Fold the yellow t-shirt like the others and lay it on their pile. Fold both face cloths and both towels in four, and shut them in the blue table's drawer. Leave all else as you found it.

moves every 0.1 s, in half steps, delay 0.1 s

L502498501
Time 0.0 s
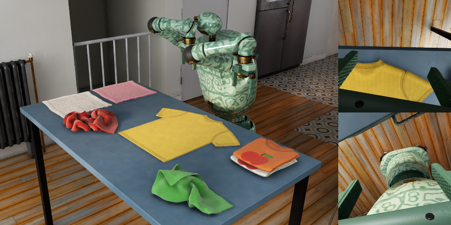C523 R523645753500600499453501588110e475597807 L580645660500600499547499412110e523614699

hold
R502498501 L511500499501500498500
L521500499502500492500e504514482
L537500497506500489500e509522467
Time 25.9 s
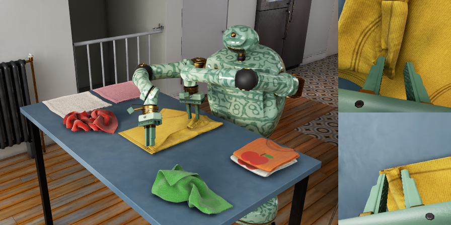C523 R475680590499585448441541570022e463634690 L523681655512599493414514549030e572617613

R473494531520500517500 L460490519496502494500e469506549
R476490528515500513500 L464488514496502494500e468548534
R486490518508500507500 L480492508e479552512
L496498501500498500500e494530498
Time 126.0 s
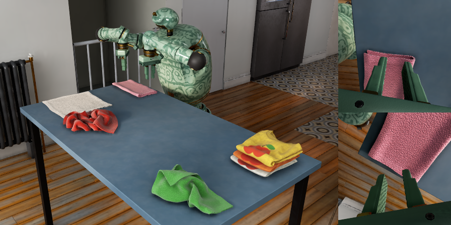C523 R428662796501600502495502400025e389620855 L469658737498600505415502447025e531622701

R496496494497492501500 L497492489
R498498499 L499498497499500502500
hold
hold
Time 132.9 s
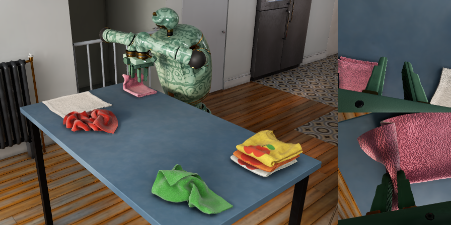C523 R442667774496600504564505424010e400617829 L460656720497600505417501444025e529620701

R533506464503500503500 L477500474
R532508466503500503500 L476498471
R529516467503500503500 L472498470
R527524469503500503500 L472500470
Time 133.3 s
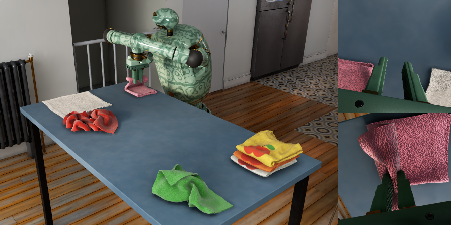C523 R450669765494600508564510424010e409617817 L454656713497600505417501444025e524619702

R523530474503500505500 L470500469
R520532477503500505500 L469498467
R517530480503500503500 L467498466
R513526485505500504500 L469500467
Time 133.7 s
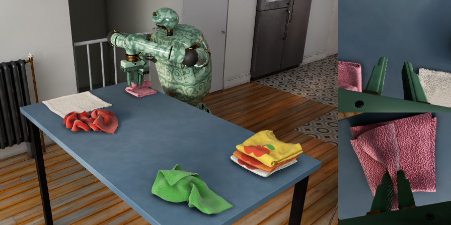C523 R454675760491599510564514424010e414619812 L448656706497600505417501444025e519618704

R509520490 L476500471
R508514496501500503500 L483498480
R504508499501500503500 L490498491
hold
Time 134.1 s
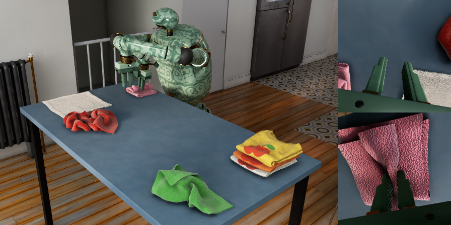C523 R456680757489599513563517425010e419621808 L442656700497600505417501444025e513617706

hold
hold
R503500499497500497522
R506500496494500494500
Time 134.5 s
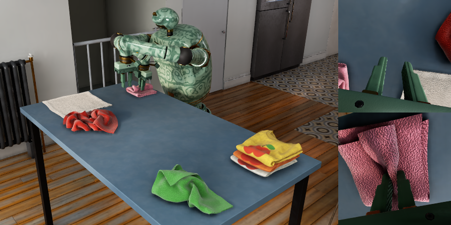C523 R456680757489598513563517425010e418621808 L442656700497600505417500444025e513617706

R506500494492500493500
R504500495493500496500
R503500499497500497500
R503500499
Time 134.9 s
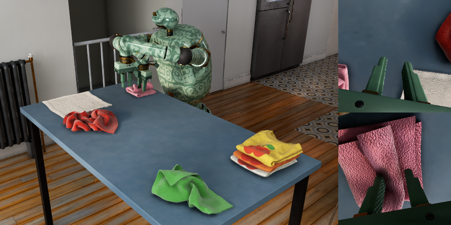C523 R457680756492599509564512424032e417623809 L442657700497600505417500444025e513617706

hold
hold
R509500492493500496500
R518502483489500490500
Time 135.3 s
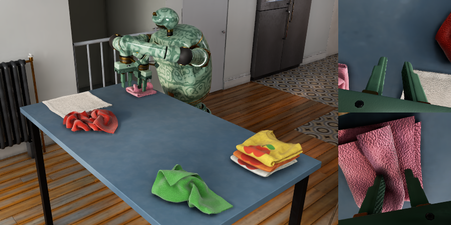C523 R457680756494599508564510424032e416624809 L442656700497600505417500444025e513617706

R528502471482500486500
R534500460476500482500
R537498457477500480500
R536496459479500481500
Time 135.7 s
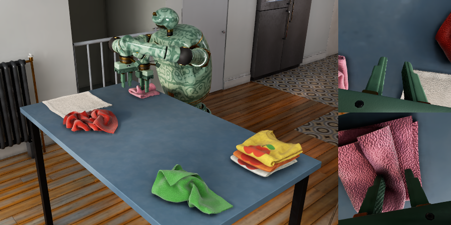C523 R463680749505600494564492424032e415630808 L442656700497600505417500444025e513617706

R530486466482500486500
R523472474487500489500
R516460484492500493500
R509454492
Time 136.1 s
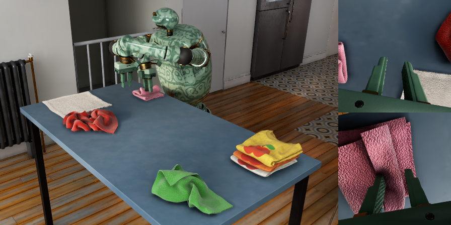C523 R469676742515597483563478425032e416631808 L442657700497600505417500444025e513617706

R497454501501508503500
R489456507507514504500
R479462514511518506500
R469468519511518506500
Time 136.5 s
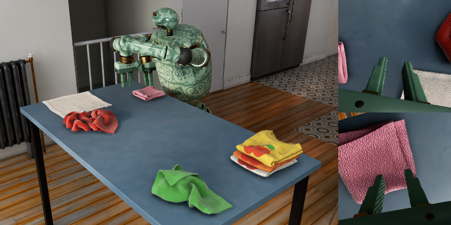C523 R468667742512598485558480421032e418623808 L442656700497600505417500444025e513617706

R462472521511516506500
R461476523509514505500e489478513
R461478523508514507500e486484517
R460478525508514507500
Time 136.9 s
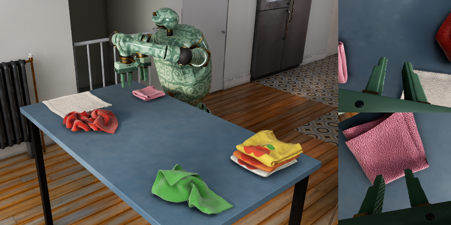C523 R461662746507599490550488414032e416619810 L442657700497600505417500444025e513617706

R460482525509514505500
R458484524509512505500
R457488522509512505500
R455490521507514504500
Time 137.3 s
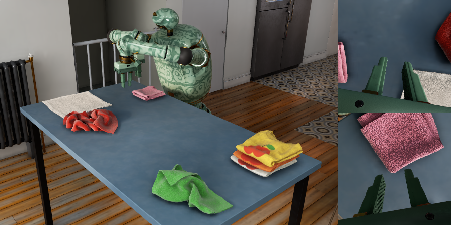C523 R451657752502600496540496409032e412615815 L442657700497600505417500444025e513617706

R455494521506518502500
R454498519504522501500
R455500517502524501500
R455500515500524500500
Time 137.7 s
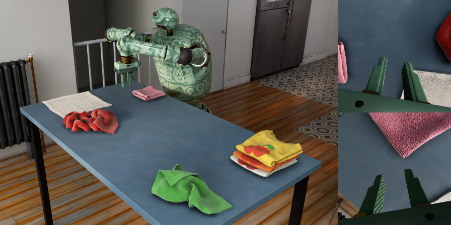C523 R441657756501600500527500404032e407614820 L442657700497600505417500444025e513617706

R454498512501524498500
R454498512501524498500
R454498512501522498500
R455500511500520500500
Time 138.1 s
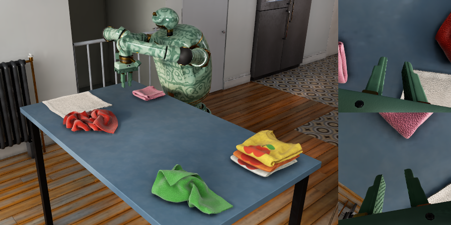C523 R431657759502600500509500400032e403615826 L442657700497600505417500444025e513617706

R455500511500520500500
R455498511500520500500
R453498510501518498500
R453498508501518498500
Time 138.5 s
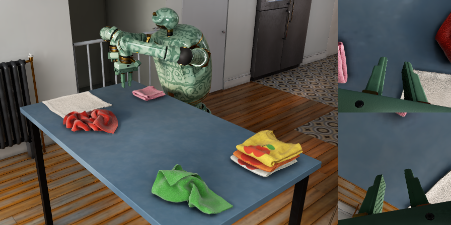C523 R420657761503600500494500400032e400615830 L442657700497600505417500444025e513617706

R455500509500518500500
R453498508500518500500
R453498508500518500500
R453498508500518500500
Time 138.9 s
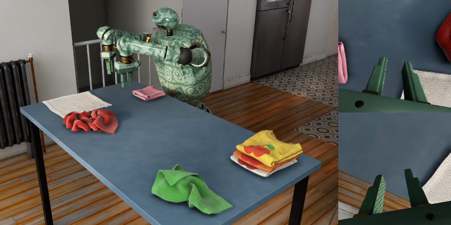C523 R410657762504600499481500402032e398616833 L442657700497600505417500444025e513617706

R453498508498516499500
R455498509498516499500
R462498507500514500500
R473498504500510500500
